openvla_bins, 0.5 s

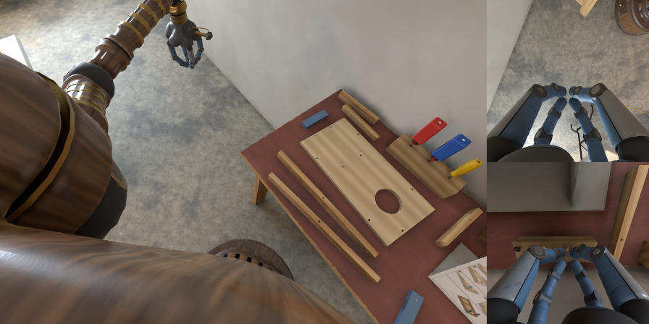R 905 270 735, 0 45 89, 19 -88 44, 18, tips 0 -19 179, 19 0 179, 0 19 179, -19 0 179. L -225 -423 984, 0 45 89, 44 80 -40, 14, tips 0 17 179, 17 0 179, 0 -17 179, -17 0 179. Base. Camera 877, 0 -45 -90

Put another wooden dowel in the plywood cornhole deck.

128 137 141 128 129 130 24 128 128 128 128 128 128 128 128 128 128 128 128 128 128 128 128 128 128 17 128 128 128 128 128 128 128 128 128 128 128 128 128 128 128
